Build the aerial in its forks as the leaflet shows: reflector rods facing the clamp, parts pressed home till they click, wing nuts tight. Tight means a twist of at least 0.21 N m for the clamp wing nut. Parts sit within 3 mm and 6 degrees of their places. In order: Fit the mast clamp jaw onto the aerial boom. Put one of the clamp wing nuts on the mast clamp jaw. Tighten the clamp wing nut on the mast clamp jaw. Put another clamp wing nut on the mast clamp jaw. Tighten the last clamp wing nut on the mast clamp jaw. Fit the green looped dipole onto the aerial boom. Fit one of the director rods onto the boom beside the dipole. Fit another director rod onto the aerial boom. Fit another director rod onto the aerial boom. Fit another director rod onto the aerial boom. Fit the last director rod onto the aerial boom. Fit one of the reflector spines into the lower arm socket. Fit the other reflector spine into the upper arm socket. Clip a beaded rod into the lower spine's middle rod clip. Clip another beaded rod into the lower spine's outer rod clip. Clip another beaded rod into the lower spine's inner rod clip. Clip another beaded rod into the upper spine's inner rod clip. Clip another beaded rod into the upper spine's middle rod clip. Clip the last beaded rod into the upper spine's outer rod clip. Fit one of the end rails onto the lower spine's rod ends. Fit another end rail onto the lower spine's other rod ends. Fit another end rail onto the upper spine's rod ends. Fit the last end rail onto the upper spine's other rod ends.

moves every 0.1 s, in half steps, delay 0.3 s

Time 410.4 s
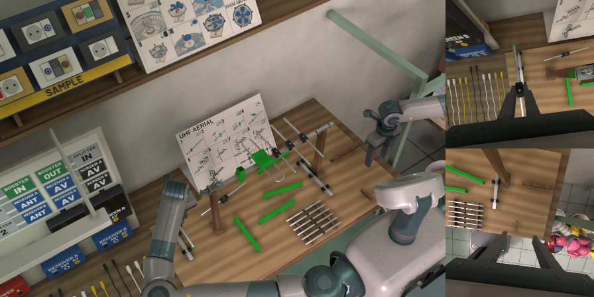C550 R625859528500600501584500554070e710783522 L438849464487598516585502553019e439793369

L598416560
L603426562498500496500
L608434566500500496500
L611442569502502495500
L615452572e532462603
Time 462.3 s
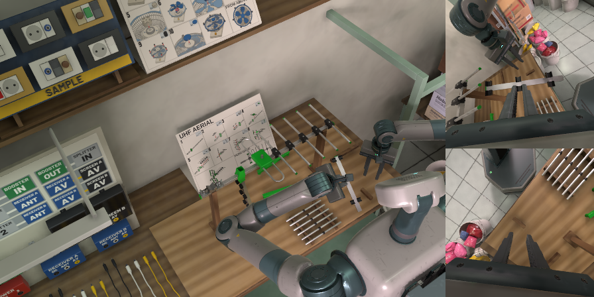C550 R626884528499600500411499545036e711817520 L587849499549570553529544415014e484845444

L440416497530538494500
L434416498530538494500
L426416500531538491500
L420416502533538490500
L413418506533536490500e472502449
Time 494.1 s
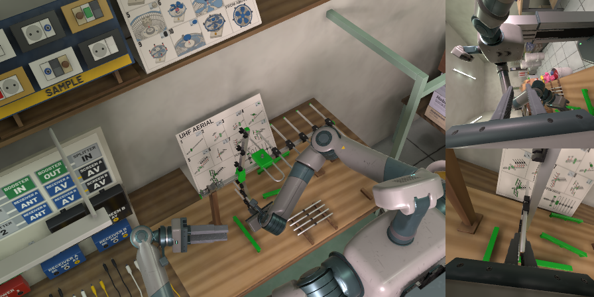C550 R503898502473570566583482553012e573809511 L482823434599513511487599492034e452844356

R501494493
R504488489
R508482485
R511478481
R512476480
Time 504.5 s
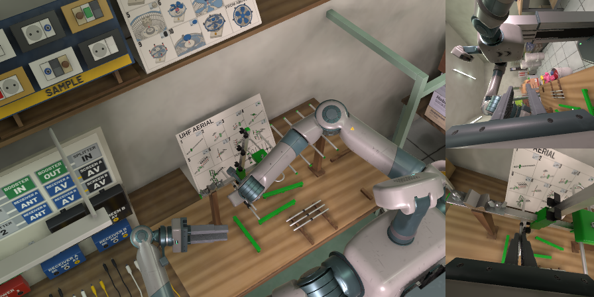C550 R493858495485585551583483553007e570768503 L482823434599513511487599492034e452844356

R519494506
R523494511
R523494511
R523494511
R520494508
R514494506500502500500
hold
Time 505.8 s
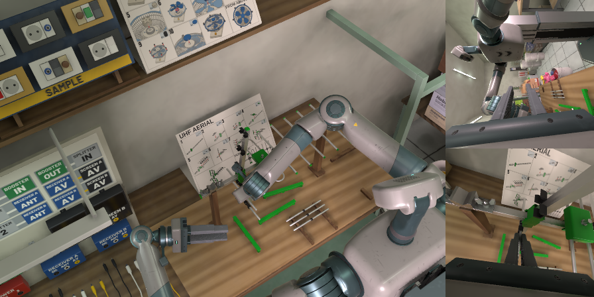C550 R497857497486586550583483553007e573767506 L482823434599513511487599492034e452844356

R501490493
R504482487500500500500
R507472483
R511466477
R511464468500496504500
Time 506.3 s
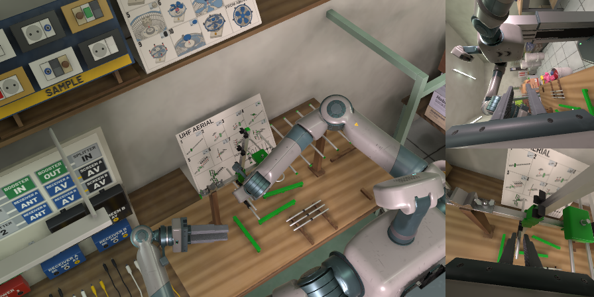C550 R497856497485585550583483553020e573766506 L482823434599513511487599492034e452844356

R512468458501492511500
R512476449502486517500
R513484442501482524500
R509494439500476531500
R506504441498474537500
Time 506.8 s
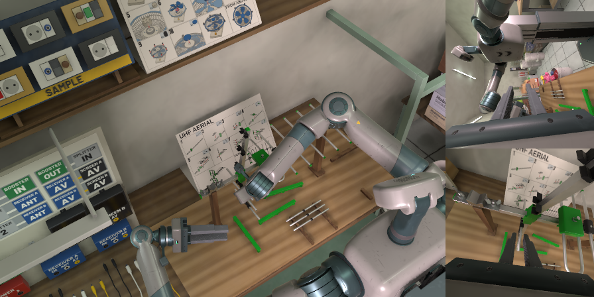C550 R499850490481585550582486555020e575761505 L482823434599513511487599492034e452844356

R504514451498472539500
R503518458496472540500
R502522465496470540500
R503526471496470540500
R503526476496470540500
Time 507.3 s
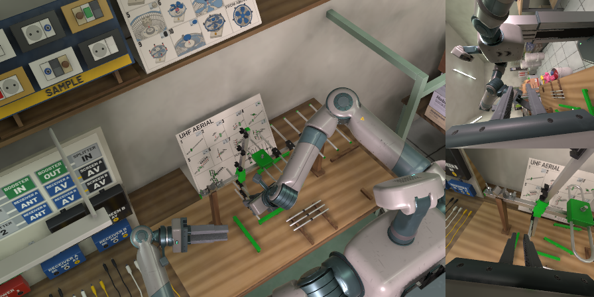C550 R500850479453576544572505569020e579763510 L482823434599513511487599492034e452844356

R505528479498468539500
R508528485499468538500
R512528487498466537500
R517528489500464536500
R521528494502462535500
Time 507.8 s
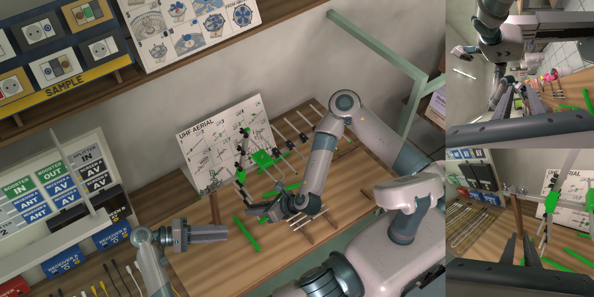C550 R500856474425559529551525582020e587779522 L482823434599513511487599492034e452844356

R529532499505460531500e590580553
R535534502507458528500e601570549 Le500504504
R544536507511456521500e609554546
R553536511513456516496e623554543
R563538518515454508500e630536539
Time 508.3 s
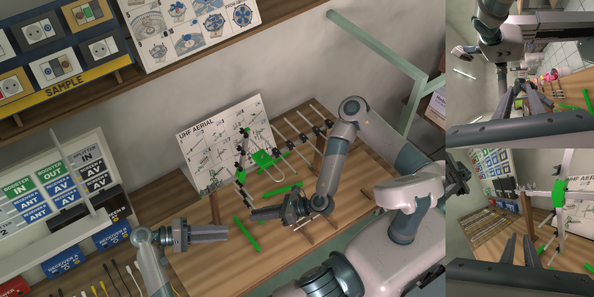C550 R503862472409540509524533592020e600794531 L482823434598513511487599492034e452844356

R573542524517454503500
R582542528520454495500
R592546532521456489500
R604546537523460484500
R613550541523462479500
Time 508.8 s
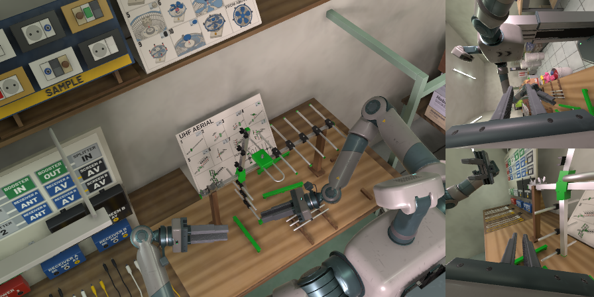C550 R513870475407531482490525596016e625804540 L482823434598513511487599492034e452844356

R622552546524466477500
R626554550526470476500
R631554550526474476500
R630554548526478476500
R626554548525480478500
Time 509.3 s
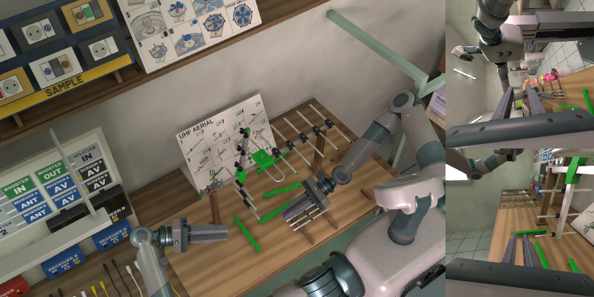C550 R535881483419546462464512592016e650801542 L482823434599513511487599492034e452844356

R618552548523484479500
R596544539519488484500
R568530528514492488500
R539516514
hold
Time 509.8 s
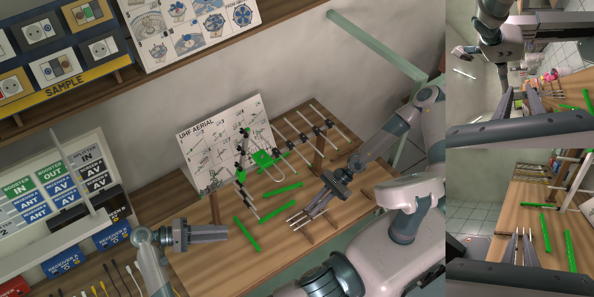C550 R562893493435565461450503587016e668795541 L482823434599513511487599492034e452844356

hold
hold
hold
hold
hold
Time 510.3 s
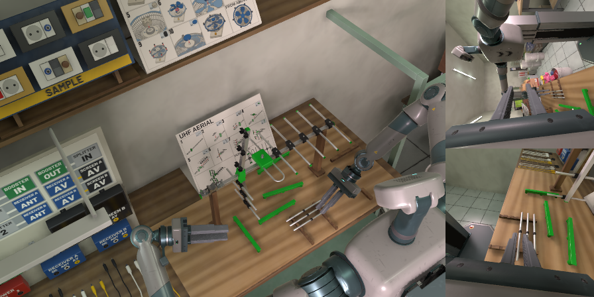C550 R571898497440570463447500585016e672792540 L482823434599513511487599492034e452844356

hold
hold
R501498497
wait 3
R499506498
R496512497
R496524497
R496532497
R499536498
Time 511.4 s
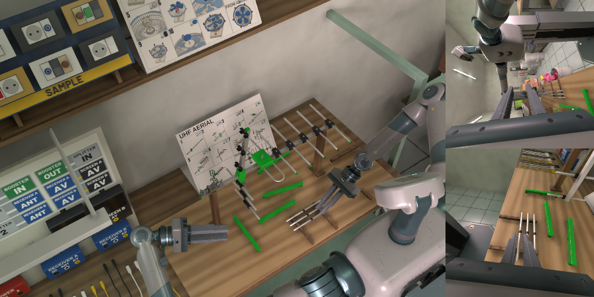C550 R571898497440571463447500585016e671792540 L482823434599513511487599492034e452844356

R501538497
R502532499
R502524499
R502512499
hold
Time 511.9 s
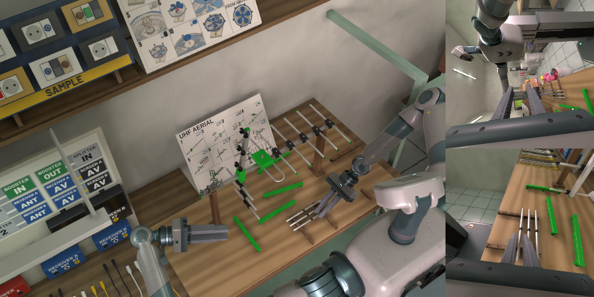C550 R570906497440570462447500585016e669799541 L482823434599514511487599492034e452844356

hold
R502500499500498500484
hold
hold
hold
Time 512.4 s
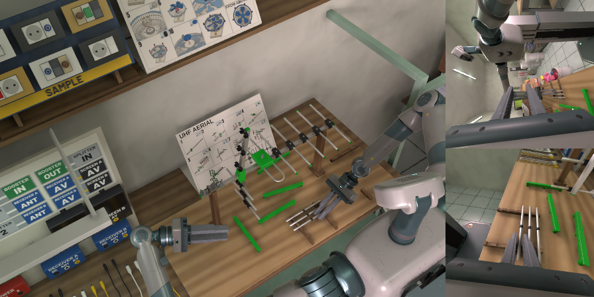C550 R570908497440570463447500585016e669801541 L482823434599513511487599492034e452844356

hold
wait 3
R502490499
R501480497
R497462495
R490448489
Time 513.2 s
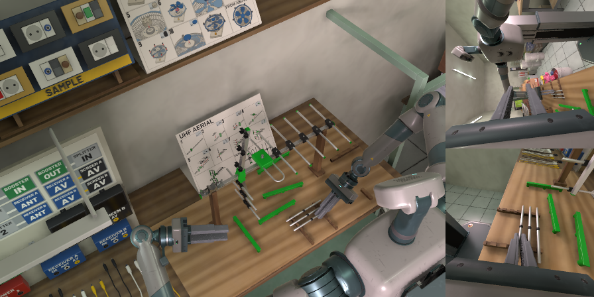C550 R570908497440570462447500585007e670802540 L482823434599513511487599492034e452844356

R473436473496500502500
R450432458492500506500
R428432438488500508500
R413430425487500509500
R405428418487502509500
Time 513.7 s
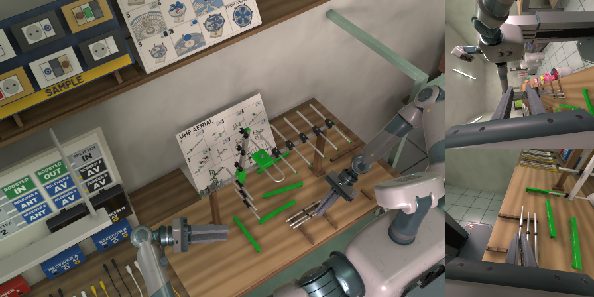C550 R568900496440570462447500585007e667794541 L482823434599513511487599492034e452844356

R404428416488504511500
R402426417489506510500
R404426421489508510500
R403426424488510508500
R403426428490514507500
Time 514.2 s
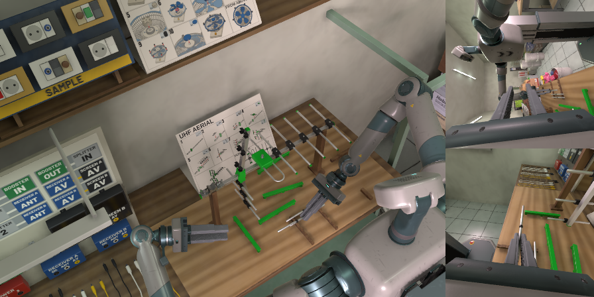C550 R550885481436563457447505585007e646784542 L482823434599513511487599492034e452844356

R399424434490518507500
R396422441490522507500
R392422451489526505500e388436434
R391422461488530506500
R392422476487536505500
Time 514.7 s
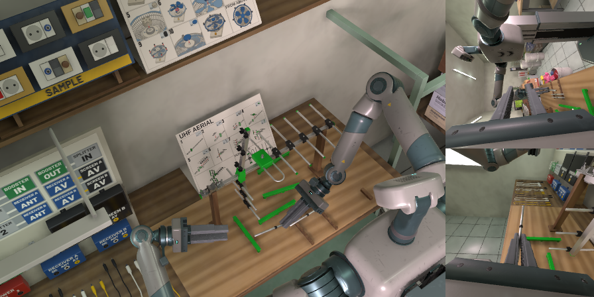C550 R526868464428556459456509589007e612767532 L482823434599513511487599492034e452844356

R394424491487542505500
R405428508484544504500
R417434522483546502500
R428440534482546500500
R438444541480546501500
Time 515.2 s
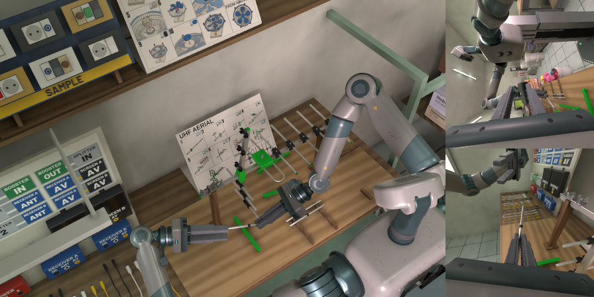C550 R502852458418550473478517596007e594754518 L482823434599513511487599492034e452844356

R448448547480544501500e479462459
R457452549479544499500e485464463
R465454554479544499500e490462462
R472456555479544497500e494462465
R479460556479544497500
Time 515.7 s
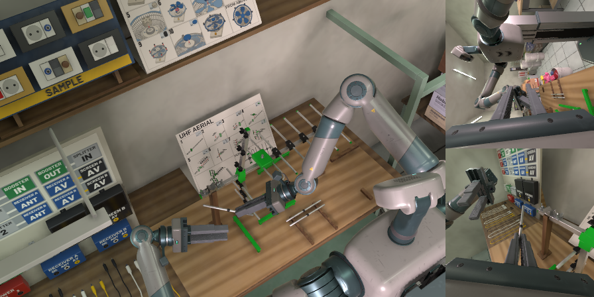C550 R488842465413548492507529595007e589747510 L482823434599513511487599492034e452844356

R486464556479544495500
R495470556479544495500
R504472556481544494500
R515478555481544494500
R526484556483544493500
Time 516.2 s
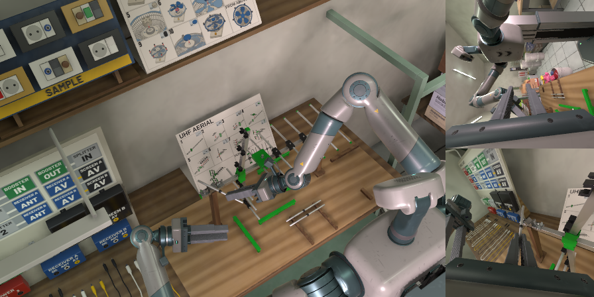C550 R482833477414550512537543582007e588738503 L482823434599513511487599492034e452844356

R541490553487544493500
R551494548489542492500
R549496538494534492500
R540498525495524494500
R525498514498514496500
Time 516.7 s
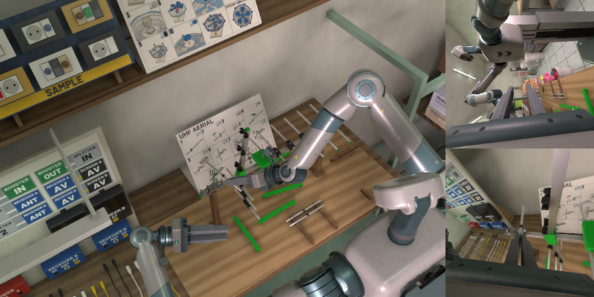C550 R485829489424557531562551559007e589730496 L482823434599513511487599492034e452844356

hold
R505498502
hold
hold
hold
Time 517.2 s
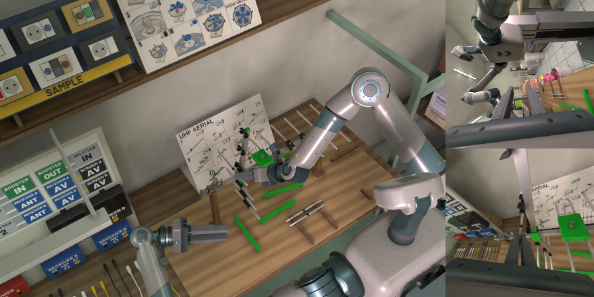C550 R491829495433561542573550546007e590726492 L482823434599513511487599492034e452844356

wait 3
R504498500
hold
hold
R512500505
R520502508
R524502512e511500512
R525502514e513500512
R524502512
